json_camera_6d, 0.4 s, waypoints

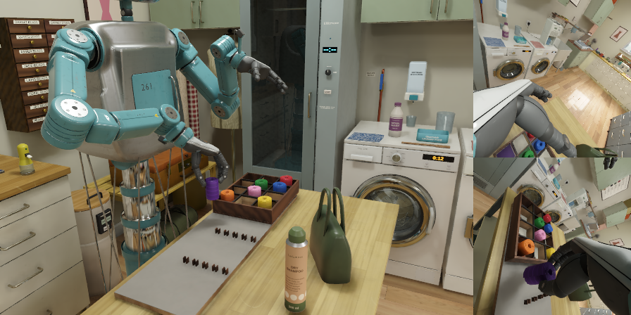R -74 67 1115, 19 98 4, 92 -19 34, 33, tips 15 23 124, 21 71 125, 4 70 125. L 111 -241 1237, 35 67 -65, -79 -16 -59, 96, tips 15 12 123, 21 -106 124, 4 -106 125. Base. Camera 551, -2 -95 -31
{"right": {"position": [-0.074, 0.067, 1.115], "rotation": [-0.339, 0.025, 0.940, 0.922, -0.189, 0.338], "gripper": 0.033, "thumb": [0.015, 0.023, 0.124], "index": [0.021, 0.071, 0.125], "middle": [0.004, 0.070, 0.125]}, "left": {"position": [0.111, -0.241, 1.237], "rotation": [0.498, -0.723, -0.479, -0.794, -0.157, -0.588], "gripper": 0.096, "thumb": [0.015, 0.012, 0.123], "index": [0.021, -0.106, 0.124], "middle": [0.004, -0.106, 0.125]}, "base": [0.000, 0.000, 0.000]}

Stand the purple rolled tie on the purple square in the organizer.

{"right": {"position": [-0.023, 0.028, 1.200], "rotation": [-0.285, 0.019, 0.958, 0.943, -0.174, 0.284], "gripper": 0.018, "thumb": [0.016, 0.035, 0.121], "index": [0.021, 0.063, 0.124], "middle": [0.004, 0.067, 0.124]}, "left": {"position": [0.112, -0.241, 1.237], "rotation": [0.498, -0.723, -0.479, -0.794, -0.157, -0.588], "gripper": 0.096, "thumb": [0.015, 0.012, 0.123], "index": [0.021, -0.106, 0.124], "middle": [0.004, -0.106, 0.125]}, "base": [0.000, 0.000, 0.000]}
